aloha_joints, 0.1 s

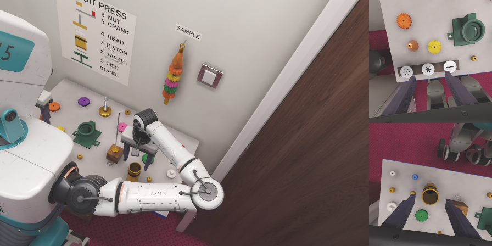R joints 129 71 -121 135 -77 86 -120, 313 -277 142, 0 0 -100, 0 100 0, 74. L joints 136 33 -123 133 117 -63 82, 298 128 152, 0 0 -100, 0 -100 0, 70. Torso joints 377. Base. Camera -226 -420 1091, 65 3 -76, 33 -91 24
[2.373, 0.574, -2.146, 2.321, 2.047, -1.108, 1.437, 0.55, 2.253, 1.235, -2.115, 2.351, -1.339, 1.500, -2.093, 0.57, 0.377, 0.000, 0.000, 0.000]

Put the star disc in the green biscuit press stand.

[2.303, 0.555, -2.235, 2.392, 1.880, -1.003, 1.537, 0.55, 2.239, 1.238, -2.128, 2.359, -1.368, 1.485, -2.088, 0.57, 0.376, 0.000, 0.000, 0.000]
